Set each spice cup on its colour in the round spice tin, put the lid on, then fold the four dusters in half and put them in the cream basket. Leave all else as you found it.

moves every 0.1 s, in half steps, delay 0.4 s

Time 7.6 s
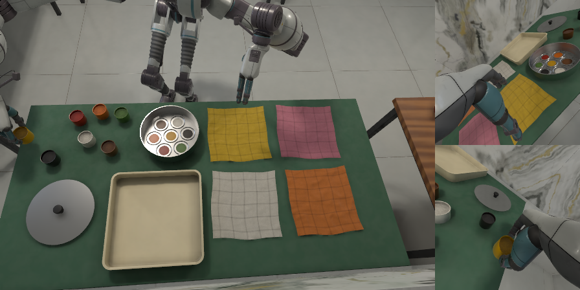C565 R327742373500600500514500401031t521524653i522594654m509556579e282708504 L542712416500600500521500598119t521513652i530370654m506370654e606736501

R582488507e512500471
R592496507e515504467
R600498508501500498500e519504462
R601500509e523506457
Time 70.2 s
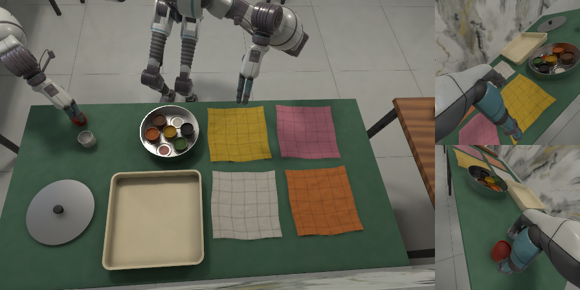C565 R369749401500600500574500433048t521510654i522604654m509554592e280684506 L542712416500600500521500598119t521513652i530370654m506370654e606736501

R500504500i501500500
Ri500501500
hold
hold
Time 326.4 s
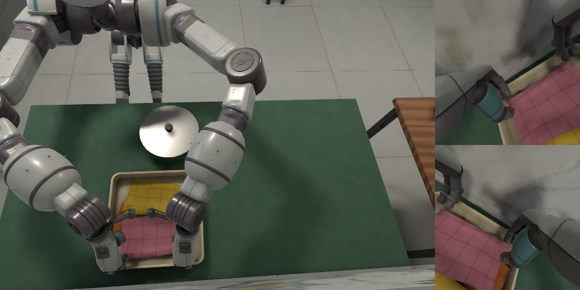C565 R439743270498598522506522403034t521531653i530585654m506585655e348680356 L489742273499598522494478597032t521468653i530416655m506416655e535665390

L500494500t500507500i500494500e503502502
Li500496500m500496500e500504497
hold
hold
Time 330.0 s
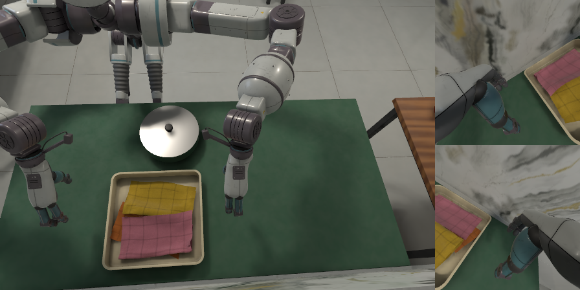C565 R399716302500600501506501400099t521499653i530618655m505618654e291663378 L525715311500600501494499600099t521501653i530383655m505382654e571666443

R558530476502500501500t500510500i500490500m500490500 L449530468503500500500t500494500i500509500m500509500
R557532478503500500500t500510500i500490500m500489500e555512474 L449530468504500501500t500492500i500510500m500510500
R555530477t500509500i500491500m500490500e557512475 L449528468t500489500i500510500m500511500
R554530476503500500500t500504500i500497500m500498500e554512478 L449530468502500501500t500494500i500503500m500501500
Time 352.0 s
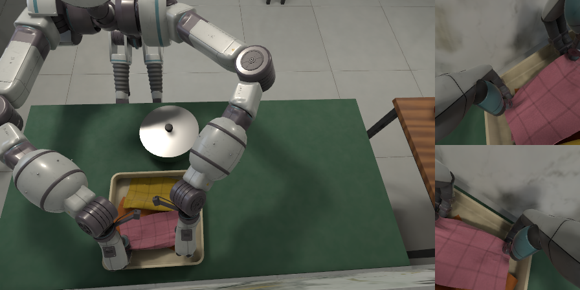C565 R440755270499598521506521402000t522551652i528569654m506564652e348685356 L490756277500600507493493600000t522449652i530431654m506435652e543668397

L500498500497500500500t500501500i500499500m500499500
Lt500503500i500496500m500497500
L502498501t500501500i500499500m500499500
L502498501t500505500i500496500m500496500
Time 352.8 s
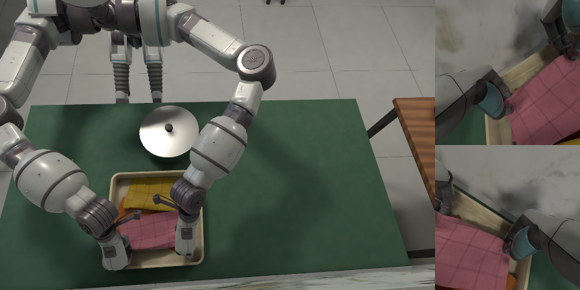C565 R440755270498598521506521402000t522551652i528569654m506564652e348685356 L490756278500600506493494600017t521460653i530423655m506423655e544668398

L500482507t501501500i500499500m500499500e510500510
L500484507498500499500t501504500i500496500m500496500
L501488506498500499500t500506500i500495500m500494500
Lm500495500
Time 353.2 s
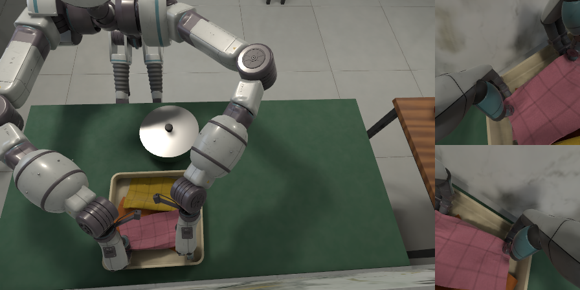C565 R440755270498598521506521402000t522551652i528569654m506564652e348685356 L490755278500600506493494600023t521464653i530420655m506420655e544668398

Li500497500
L500500500
hold
L500500500t500499500
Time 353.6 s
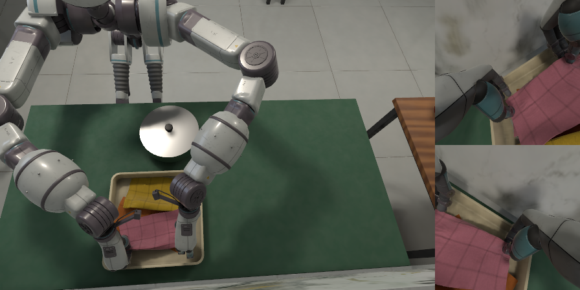C565 R440755270498598521506521402000t522551652i528569654m506564652e348685356 L490751279500600504493496600031t521468653i530416655m506416655e546667400

L497504498500498500500i500501500
L495508496497494500500m500501500
L494512495497492500500t500499500
L492514494497492500500i500501500
L494514495498494499500
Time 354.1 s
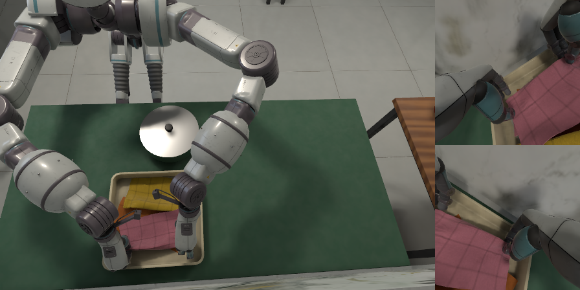C565 R440755270498598521506521402000t522551652i528569654m506564652e348685356 L490751279500600504493496600037t521471653i530413655m506413655e546667400

L497514498498496499500
L500512500
L500512500
L501512498
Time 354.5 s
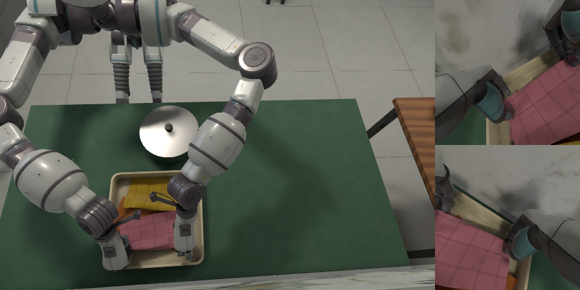C565 R440755270498598521506521402000t522551652i528569654m506564652e348685356 L488754278500600502488498599035t521470653i530415655m506414655e545667399

L500512500
L500512500
L500510500
hold
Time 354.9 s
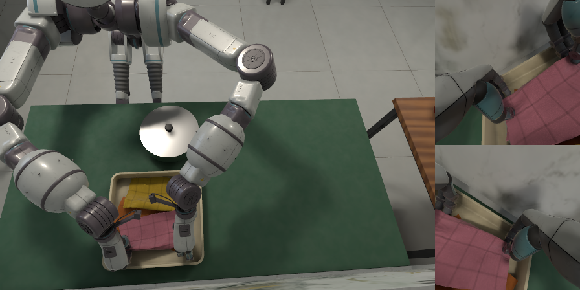C565 R440755270498598521506521402000t522551652i528569654m506564652e348685356 L488757278500600501487499599035t521470653i530415655m506414655e544668398

Lt501499500
hold
hold
Lm500501500
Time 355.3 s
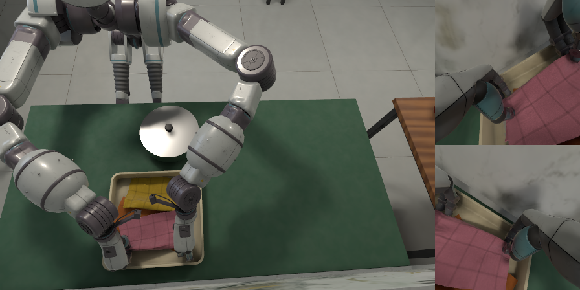C565 R440755270498598521506521402000t522551652i528569654m506564652e348685356 L488758278500600501487499599035t521470653i530415655m506414655e544669397

Lt501493499i500504499m500503499
Lt502487497i500508498m500505498
Lt502483496i500511497m500506498
Lt502480495i500512497m500507498
L502504501t501486496i500509498
Lt500493498
Lt500500501i500501501m500502501
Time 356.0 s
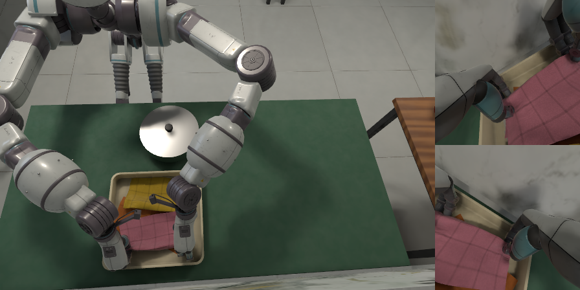C565 R440755270498598521506521402000t522551652i528569654m506564652e348685356 L488758278500600501487499599022t522462652i530420653m506418653e544669397

Lt499503502i500500501m500501501
Lt499504502
Lt499504502i500500501m500500501
Lt499505502i500499501
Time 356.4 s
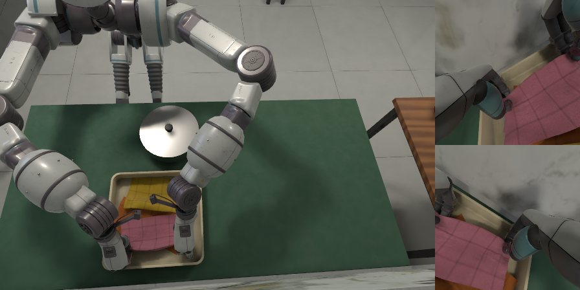C565 R440755270498598521506521402000t522551652i528569654m506564652e348685356 L488759278500600501487499599004t523450649i530428652m506424652e544669397

Lt499508503i500496502m500499502
Lt499505502i500498501m500499501
Lt500499500i500502499m500501499
L499504502t501493498i500506498m500504498
Lt501494499m500503499
hold
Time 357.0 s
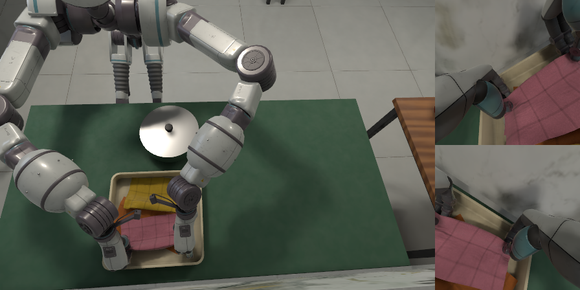C565 R440755270498598521506521402000t522551652i528569654m506564652e348685356 L488758278500600501487499599009t522454651i530426654m506424654e544669398

hold
hold
Lt500501500i500501500
hold
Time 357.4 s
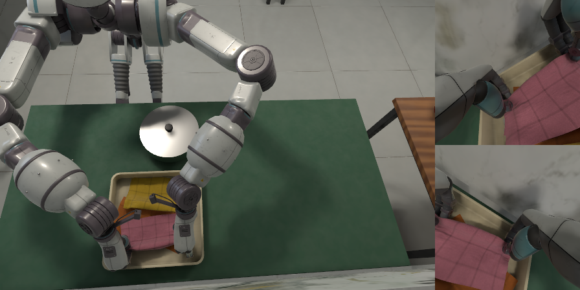C565 R440755270498598521506521402000t522551652i528569654m506564652e348685356 L488759278500600501487499599004t522451651i530429653m506426653e544669398

Lt500495498i500504499m500502499
Lt501489496i500508497m500504498
Lt502480492i500514495m501507497
Lt503479492i499514495
hold
Lt502479491i499515494m500506498
Li500516494
Lt503479491
Lm500506498
Li499516494
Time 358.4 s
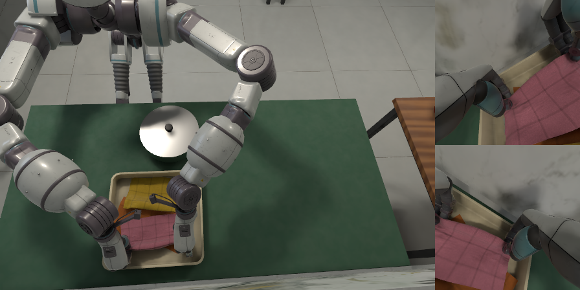C565 R440755270498598521506521402000t522551652i528569654m506564652e348685356 L488758278500600501487499599000t522449651i530430654m506430652e544669398

Lt503478491
Lm501506498
Li500517494
Li500517493
Lt503477490m500507497
Li500517493
R500500500 L500500500
R499498502 L501498498503500500500
R500496503 L501492498503502500500
R500494503498500499500 L501488498503502500500
R499494504 L501486498
R498494503 L498486499503502502500
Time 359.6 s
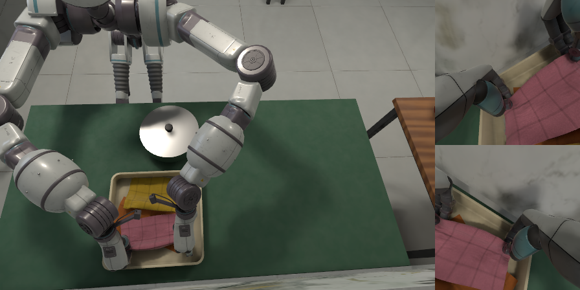C565 R440755270498598521506521402000t522551652i528569654m506564652e348685356 L488758278500600501487499599000t522449651i530430654m506431653e544669398

R499494504 L501484498504502501500
R499492504499500502500 L501484498
R500488507497500500500e490484503 L500482500504502501500
R498486509 L500480503506502502500
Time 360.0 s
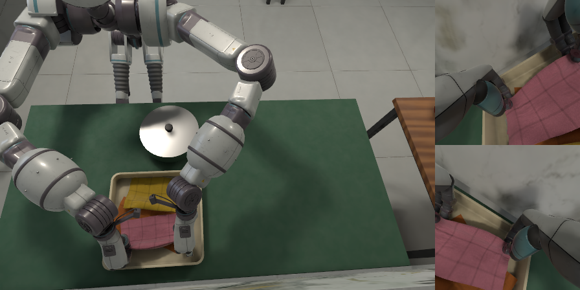C565 R440754271499598520506520402000t522551652i528569654m506564652e347684356 L488756278500600503487497599000t523449651i530430654m506432653e544668397

R498482509 L500476503504502501500
R498482509498500499500 L500478503506502499500
R498482509 L500478503507502500500
R499484512 L500476503507502500500
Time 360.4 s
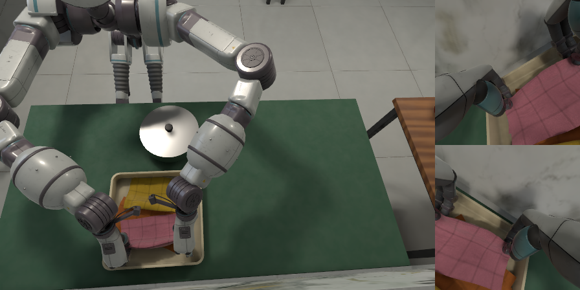C565 R440752272498598519506519402000t522551652i528569654m506564652e345683356 L488753278500600506489494599000t523449651i530430654m506432653e543666397

R500482510499500502500 L502476501507502500500
R498482509497500500500 L500480503507502500500i499517493
R498486509 L500484503
R498490506 L502486501503502500500
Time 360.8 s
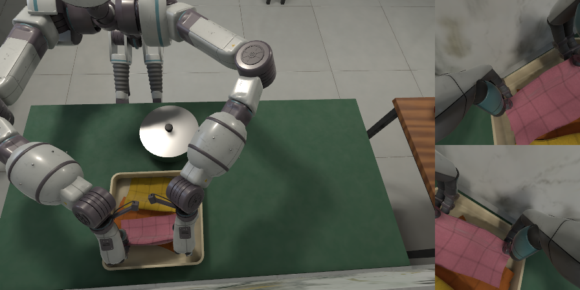C565 R439748274499598518506518402000t522551652i528569654m506564652e343680357 L489748279499599511490489599000t523449651i530430654m506432653e543664397

hold
hold
hold
R500502497502500501500 L501502496502500501500
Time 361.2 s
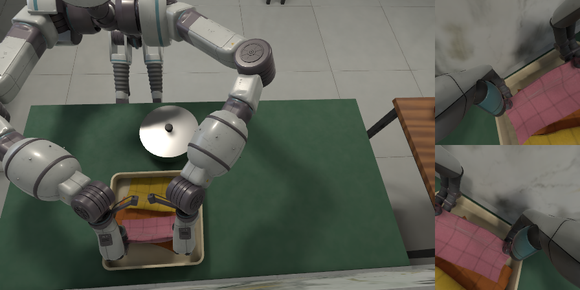C565 R439745276499599516507516402000t522551652i528569654m506564652e341678357 L489743280499599515492485599000t523449651i530430654m506432653e542662397

R500504493 L499504492504500501500
R502508487506500499500 L501508486507500500500e486514482
R501512483508500499500 L502512481507500500500
R502514481510500500500 L503516480508502499500
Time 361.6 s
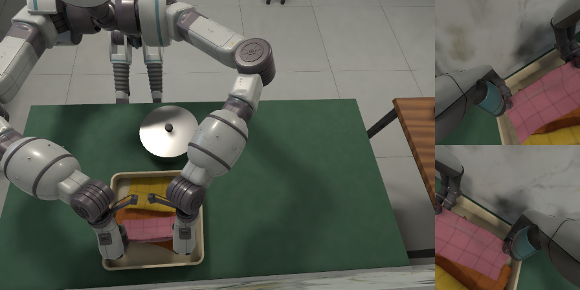C565 R439744276499599516507516402000t522551652i528569654m506564652e341678357 L489742280499599516492484598000t523449651i530430654m506432653e542662397

R502514481509500502500 L500512480510502500500
R501512483507500500500 L501512483
R501514486504500501500e525504497 L501512486504502501500
R501514488504500501500 L501514488504500501500
